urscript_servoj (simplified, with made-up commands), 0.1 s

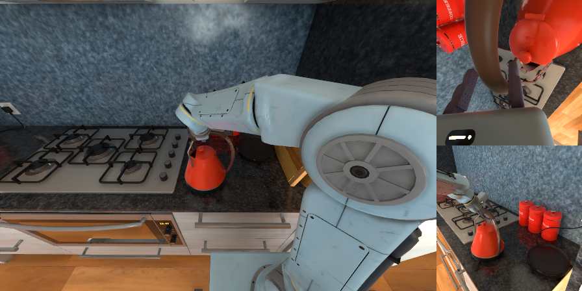R joints -27 6 12 108 -44 52 -56, 467 244 1144, 53 0 -85, -84 -17 -52, 50. Torso joints 490. Camera 25 185 1487, 76 0 -65, 0 -100 0
servoj([-0.4790, 0.1012, 0.2138, 1.8823, -0.7712, 0.9152, -0.9823])
rq_move(79)
set_torso([0.490])

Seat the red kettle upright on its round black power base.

servoj([-0.4773, 0.1049, 0.2129, 1.8777, -0.7705, 0.9149, -0.9855])
rq_move(220)
